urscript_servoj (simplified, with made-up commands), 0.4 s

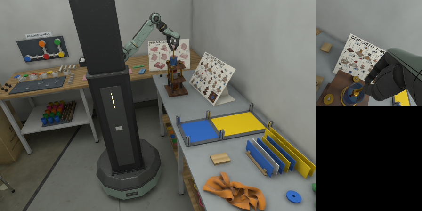R joints 80 8 125 -10 -98 15, 149 -487 369, 3 0 -100, -16 -99 -1, 0, tips 19 46 148, 22 68 150, 8 54 76, -14 51 68. Torso joints 837. Base. Camera -1389 -131 885, 83 -11 -54, -18 -98 -7
servoj([1.3982, 0.1377, 2.1857, -0.1773, -1.7048, 0.2650])
rq_move(255)
set_thumb([0.019, 0.046, 0.148])
set_index([0.022, 0.068, 0.150])
set_middle([0.008, 0.054, 0.076])
set_ring([-0.014, 0.051, 0.068])
set_torso([0.837])
set_base([0.000, 0.000, 0.0000])

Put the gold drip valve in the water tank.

servoj([1.3977, 0.1300, 2.1799, -0.1778, -1.6895, 0.2685])
rq_move(254)
set_thumb([0.021, 0.058, 0.145])
set_index([0.023, 0.056, 0.146])
